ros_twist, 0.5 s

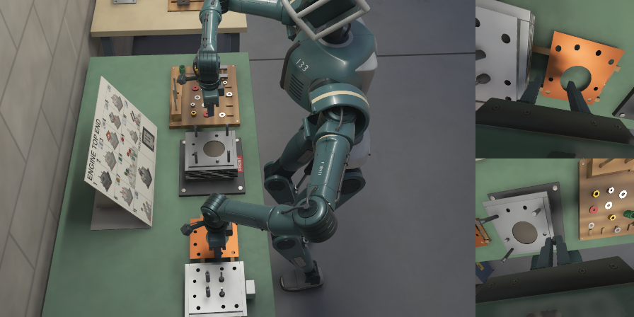R 381 -36 169, 0 -1 -100, 8 -100 1, 9. L 376 385 37, -1 -1 -100, 0 -100 1, 49. Base. Camera 367 1119 1382, -4 -62 -79, -100 6 1

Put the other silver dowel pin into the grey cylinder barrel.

right_twist: {linear: {x: -0.026, y: 0.052, z: -0.092}, angular: {x: 0.00, y: 0.00, z: -0.13}}
right_gripper: {position: 0.006}
left_twist: {linear: {x: 0.000, y: 0.000, z: 0.000}, angular: {x: 0.00, y: 0.00, z: 0.00}}
left_gripper: {position: 0.049}
cmd_vel: {linear: {x: 0.000, y: 0.000}, angular: {z: 0.000}}
